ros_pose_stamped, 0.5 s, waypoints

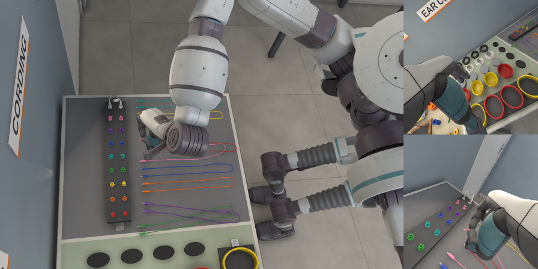R 735 -49 75, 16 -3 -99, 30 -95 7, 0, tips 24 47 134, 28 68 135, 9 55 80. L 435 518 252, 0 0 -100, -100 0 0, 119, tips 21 14 152, 30 -130 154, 6 -130 154. Base. Camera 805 437 1068, -22 -44 -87, -98 11 19
right_pose: {position: {x: 0.7355, y: -0.0487, z: 0.0750}, orientation: {x: 0.985, y: 0.152, z: 0.076, w: 0.025}}
right_gripper: {position: 0.0000}
right_thumb: {thumb_x: 0.0241, thumb_y: 0.0472, thumb_z: 0.1336}
right_index: {index_x: 0.0278, index_y: 0.0683, index_z: 0.1353}
right_middle: {middle_x: 0.0090, middle_y: 0.0552, middle_z: 0.0800}
left_pose: {position: {x: 0.4350, y: 0.5177, z: 0.2522}, orientation: {x: 0.707, y: -0.707, z: 0.000, w: 0.000}}
left_gripper: {position: 0.1190}
left_thumb: {thumb_x: 0.0214, thumb_y: 0.0136, thumb_z: 0.1519}
left_index: {index_x: 0.0299, index_y: -0.1296, index_z: 0.1536}
left_middle: {middle_x: 0.0058, middle_y: -0.1301, middle_z: 0.1545}
base: {forward: 0.0000, left: 0.0000, turn_left: 0.000}

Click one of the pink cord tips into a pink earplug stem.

right_pose: {position: {x: 0.7755, y: -0.0879, z: 0.0848}, orientation: {x: 0.879, y: 0.444, z: -0.142, w: 0.100}}
right_thumb: {thumb_x: 0.0261, thumb_y: 0.0542, thumb_z: 0.1295}
right_index: {index_x: 0.0287, index_y: 0.0623, index_z: 0.1323}
right_middle: {middle_x: 0.0090, middle_y: 0.0562, middle_z: 0.0790}
left_pose: {position: {x: 0.4351, y: 0.5178, z: 0.2524}, orientation: {x: 0.707, y: -0.707, z: 0.000, w: 0.000}}
base: {forward: 0.0000, left: -0.0001, turn_left: 0.000}
